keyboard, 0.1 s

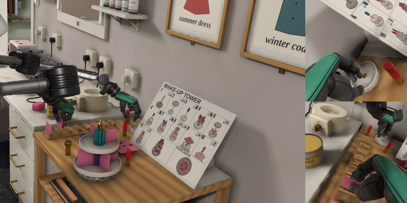R -323 616 1459, -20 94 28, 81 0 58, 0, tips 15 39 124, 23 54 125, 6 54 125, -10 40 64, -21 39 58. L -26 636 1601, 25 97 -2, -96 25 9, 13, tips 15 -32 124, 24 -61 125, 6 -61 125, -10 -41 66, -22 -39 60. Base. Camera 1432, 4 32 95, 99 -11 0

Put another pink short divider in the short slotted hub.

R> d13 r14 s8 index 0 -1 0 middle 0 -2 -1 ring 0 0 -2
